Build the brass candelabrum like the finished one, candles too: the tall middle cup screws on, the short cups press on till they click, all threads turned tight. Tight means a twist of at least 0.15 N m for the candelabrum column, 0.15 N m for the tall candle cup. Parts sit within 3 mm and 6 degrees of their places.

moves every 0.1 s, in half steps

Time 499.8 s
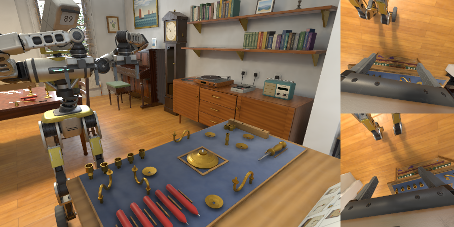C520 R402548474500600500584500554110e340504439 L442549519500600500584500554110e455501590

hold
R500494500 L500494500
R500480500e500482500 L500480500e500482500
R500464500e500464500 L500464500e500464500
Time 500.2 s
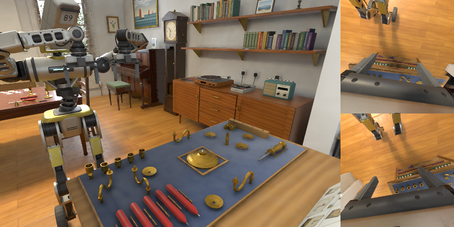C520 R402545474500600500584500554110e340503439 L443546519500600500584500554110e454500590

R500458500e500456500 L500458500e500456500
R500464500e500460500 L500464500e502460500
R500474500e500472498 L500474500e502472500
hold
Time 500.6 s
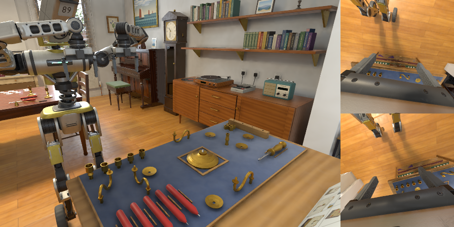C520 R402538474500600500584500554110e340495439 L442539519500600500584500554110e455491590

hold
hold
hold
hold
B500500502
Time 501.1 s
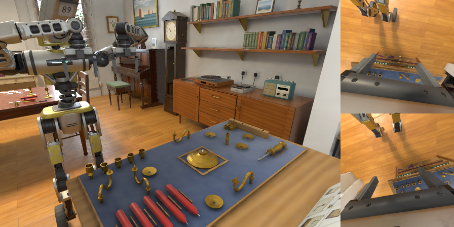C520 R402538474500600500584500554110e340495439 L442539519500600500584500554110e455491590

B500500508
B500500517
B500500528
R502500502 L500500502 B500500539
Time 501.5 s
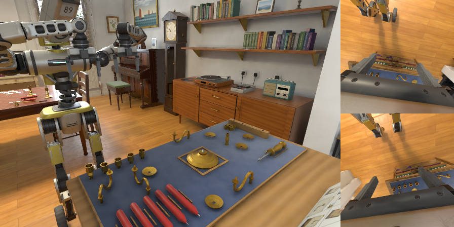C520 R405538478500600500581500559110e344495439 L443539525500600500581500559110e452491595

B500500548
B500500556
L500500502 B500500564
B500500571
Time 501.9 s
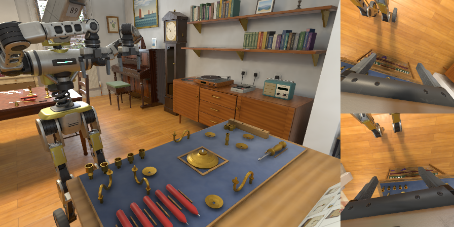C520 R415538490500600500570500572110e360495440 L444539543500600500570500572110e441492612

B500500575
R500500502 B499500578
L500500500 B499500581
L500500502 B500500582
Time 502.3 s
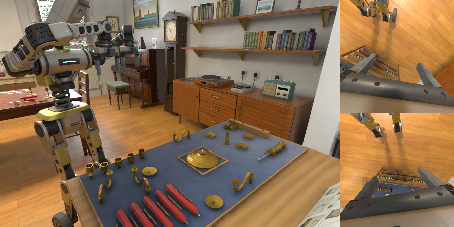C520 R422539506500600500554500584110e382495447 L440539563500600500554500584110e421492633

B500500581
B500500579
B500500575
B500500570
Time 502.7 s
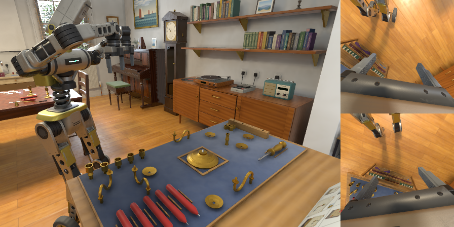C520 R428538527500600500530500595110e402495459 L430539588500600500530500595110e397492648

B500500564
L500500498 B500500557
R500500498 B500500548
B500500539
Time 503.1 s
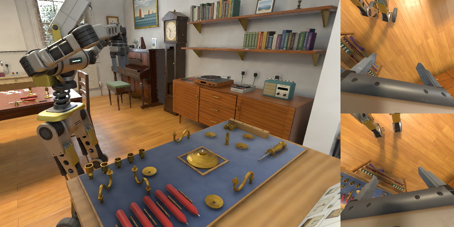C520 R428538540500600500516500599110e414495470 L422539600500600500516500599110e377492656

B500500529
L502500498 B500500519
hold
R500500498 B504500501
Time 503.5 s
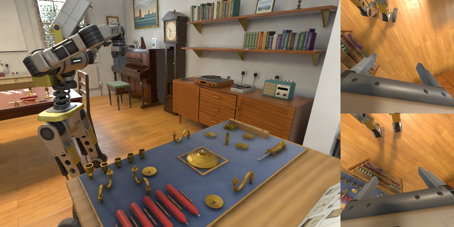C520 R428538545500600500509500600110e418495474 L418539604500600500509500600110e369492657

B514500499
B526500500
B537500501
B546500501
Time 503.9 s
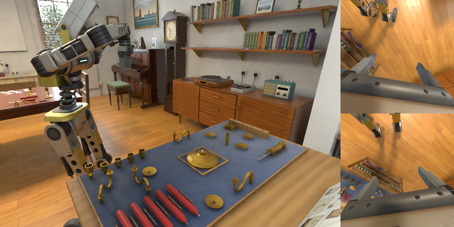C520 R440538544500600500509500600110e428495473 L430539603500600500509500600110e379492656

B553500500
B560500500
B564500500
B567500500
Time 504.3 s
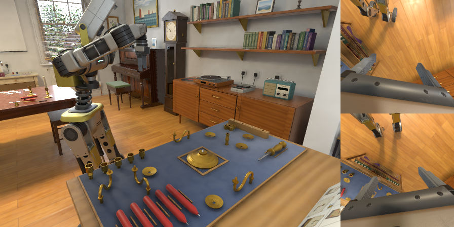C520 R466539541500600500509500600110e453495471 L456539601500600500509500600110e404492654

B568500500
B567500501
B564500501
B559500500
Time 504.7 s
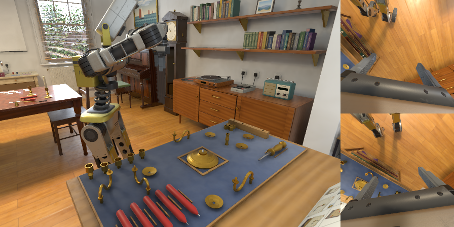C520 R491539539500600500509500600110e481495468 L481539599500600500509500600110e432491651

B552500500
B544500500
B535500500
B525500500
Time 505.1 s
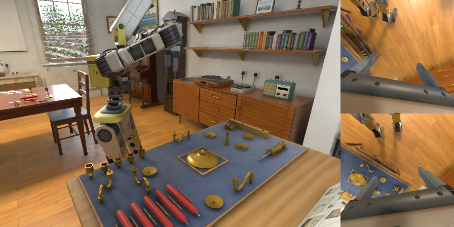C520 R512539537500600500509500600110e501495466 L502539597500600500509500600110e452491650

B514500500
B505500498
B502500491
B505500481
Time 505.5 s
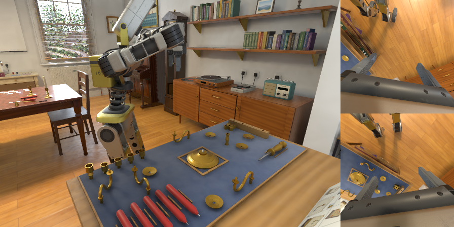C520 R514538535500600500511500599110e504495465 L505539595500600500511500599110e457491649

B510500470
B514500460
R502500498 L502500498 B517499450
R500500498 B520499442
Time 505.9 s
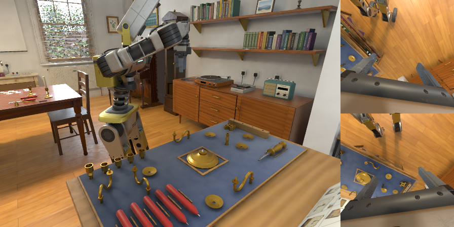C520 R520538526500600500521500598110e501495456 L517539586500600500521500598110e475491644

R500500496 L502500496 B522499435
B524499429
B525498424
B526498420
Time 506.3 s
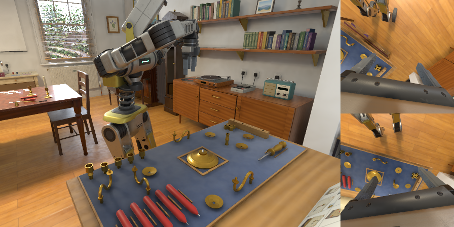C520 R527538502500600500544500590110e495495441 L539539561500600500544500590110e508491630

B526498419
B526498419
B526498420
B526498423
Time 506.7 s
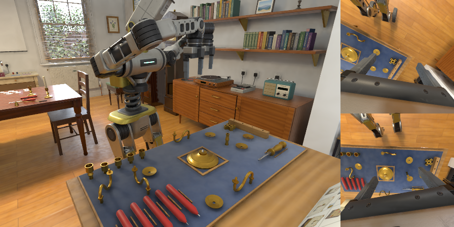C520 R529538477500600500564500577110e483495425 L555539531500600500564500577110e541491606

B524498427
B522498433
B520499439
B517499447
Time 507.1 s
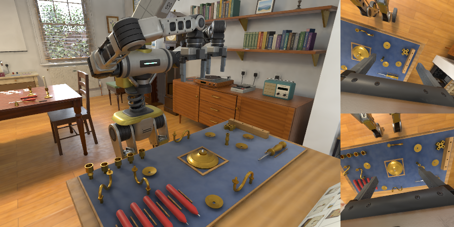C520 R526538456500600500578500563110e470495414 L562539505500600500578500563110e563491580

L500500502 B514500456
B511500467
B508500477
R502500502 B504500488
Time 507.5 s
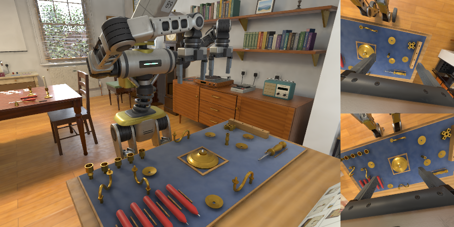C520 R523539447500600500583500556110e463495410 L563539492500600500583500556110e573491564

L500500502
hold
hold
R500500500
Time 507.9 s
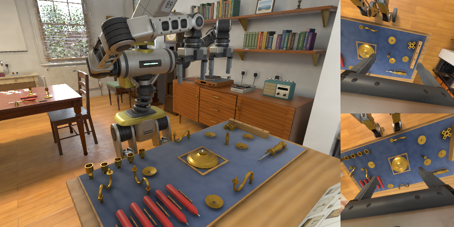C520 R523539447500600500583500556110e463495410 L563539493500600500583500556110e574491564

hold
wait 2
L502500498500498500500
L510500497498494502500
L523500496494486501500
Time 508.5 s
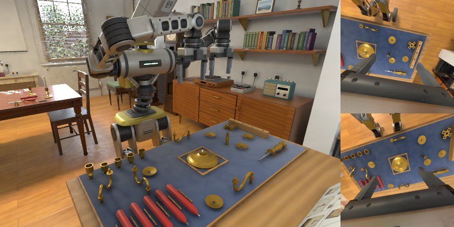C520 R523538447500600500583500556110e463495410 L564539492500600500582500557110e574492564

L535500496490478503500
L545504495487472505500e506534515
L555508492487466507500e506536515
L563512493487460507500e509542513
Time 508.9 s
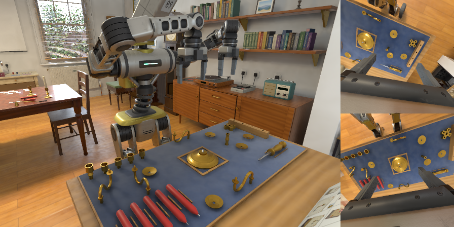C520 R523538447500600500583500556110e463495410 L573540491497600491569509572110e575499567

L573520494487456509500e513556511
L579530494487452511500e515566508
L581544494489450513500
L581558492492448515500e519574492
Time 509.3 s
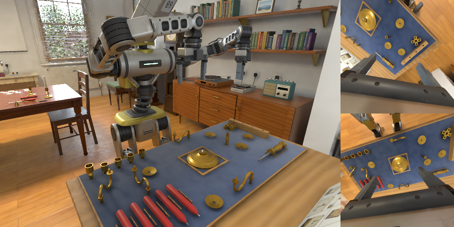C520 R523538447500600500583500556110e463495410 L589546490494598480539521590110e579513569

L578570488496448518500e522574482
L570584481502448518500e523578470
L561596474506450517500e523576458
L552602465510454515500e522570446
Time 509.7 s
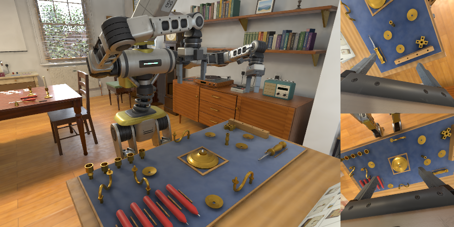C520 R523538447500600500583500556110e463494410 L604564486488597477500523597110e583529563

L543604456515458512500e521566434
L532602449519462506500e520556422
L522598444524468503500e517544415
L516588441526472497500e513534411
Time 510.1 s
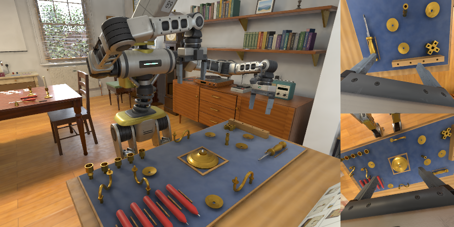C520 R523538447500600500583500556110e463495410 L612585476487598487472508596110e587541547

L514574441527474489500e510524409
L516560443528478483500e506514408
L518544444527482477500e502506408
L520528446525484470500e499494411
